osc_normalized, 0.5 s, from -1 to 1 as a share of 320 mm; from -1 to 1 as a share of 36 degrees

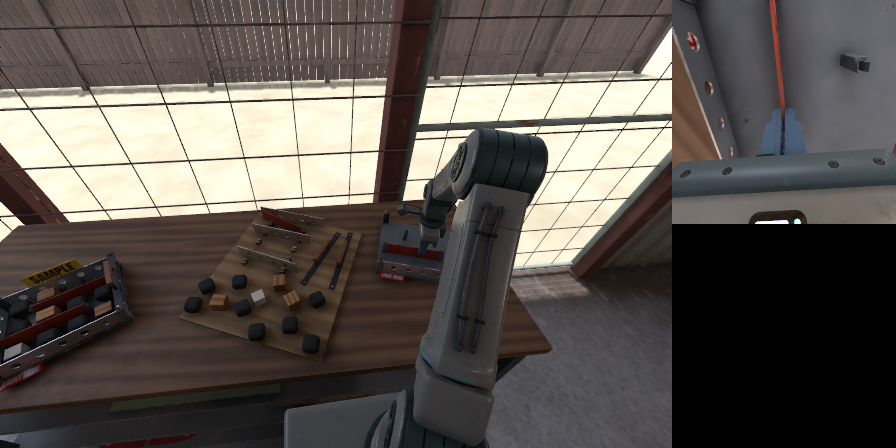R 554 -211 913, 0 0 -100, 94 -34 0, 2. Base. Camera 6 139 1565, 73 -10 -68, -13 -99 0

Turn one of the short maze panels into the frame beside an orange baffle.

[-0.001, -0.001, 0.000, 0.000, 0.000, 0.000, 0.77, 0.000, 0.000, 0.000]
